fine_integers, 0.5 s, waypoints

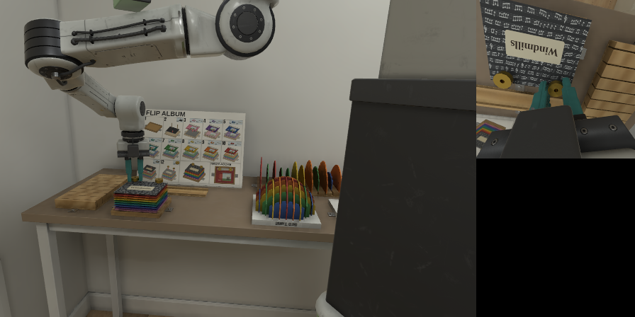R 736 144 61, 0 0 -100, 23 97 0, 23. Base. Camera -213 325 372, 83 -50 -25, -51 -86 4
73589,14436,6082,3572,31201,10,2345,0,0,0

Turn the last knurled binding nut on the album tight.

73612,14421,6144,969,31389,12,3445,-9,-4,1
